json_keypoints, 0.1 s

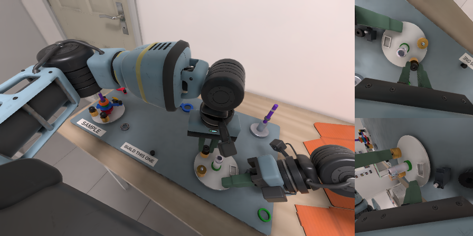R 383 -39 36, -19 75 -63, 16 -61 -77, 0. L 448 35 59, 0 0 -100, -22 97 0, 19. Base. Head 22 47. Camera 217 30 413, 63 26 -73, 38 -93 0
{"right": {"points": [406.3, -129.4, 111.7, 381.4, -33.4, 43.4, 384.7, -45.6, 27.9]}, "left": {"points": [447.6, 35.2, 179.3, 443.8, 54.2, 59.3, 452.4, 16.5, 59.3]}, "base": [0.0, 0.0, 0.000], "head": [0.386, 0.821]}

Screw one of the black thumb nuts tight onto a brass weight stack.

{"right": {"points": [405.5, -127.6, 107.6, 380.6, -31.4, 39.6, 384.0, -43.9, 23.7]}, "left": {"points": [447.6, 35.5, 178.2, 452.0, 49.0, 58.2, 444.1, 21.7, 58.3]}, "base": [-0.1, 0.1, 0.000], "head": [0.383, 0.821]}
